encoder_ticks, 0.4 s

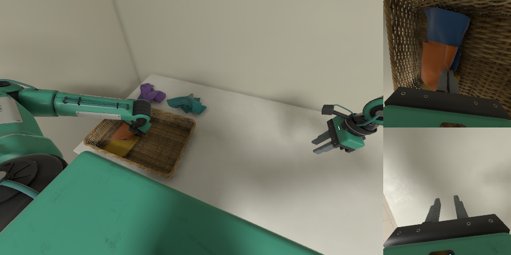R joints 88 62 -90 109 -87 82 -44, 544 -308 172, 1 14 -99, 100 1 1, 32. L joints 77 74 -105 126 54 -96 -120, 405 457 54, 0 49 -87, 3 -87 -49, 3. Torso joints 640. Base. Head 22 52. Camera 124 29 623, 57 23 -79, 38 -93 0
3048,2757,1020,3294,1063,2980,1548,32,2928,2893,852,3485,2664,961,679,3,640,0,0,2048,2299,2639

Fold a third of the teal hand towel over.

3048,2757,1020,3294,1063,2980,1548,32,2927,2861,862,3500,2680,933,716,28,640,0,0,2048,2299,2639
